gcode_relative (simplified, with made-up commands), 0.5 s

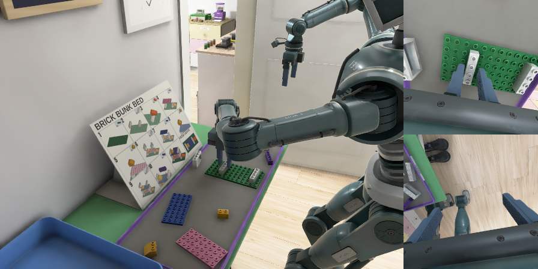R 380 -276 230, 0 0 -100, 0 -100 0, 110. L 455 166 44, -1 0 -100, -100 -6 1, 24. Base. Camera 54 998 675, 45 -75 -49, -86 -51 -1

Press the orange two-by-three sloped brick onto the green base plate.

T2 G91 G1 X-1.5 Y-58.9 Z34.7 A0.0 B-0.1 C13.7 S41.2
